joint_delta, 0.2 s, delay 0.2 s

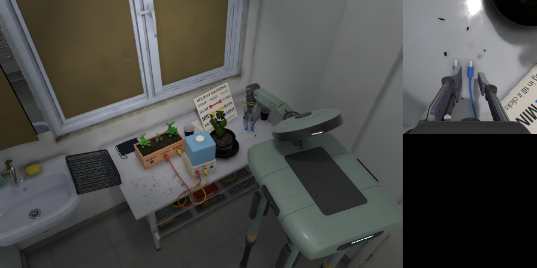R joints 47 99 -98 63 -73 91 46, 827 -161 75, -10 6 -99, 52 85 1, 32. Torso joints 600. Base. Camera -490 600 1404, 68 -22 -70, -31 -95 0

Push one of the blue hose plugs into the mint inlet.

R493499498490496490517500
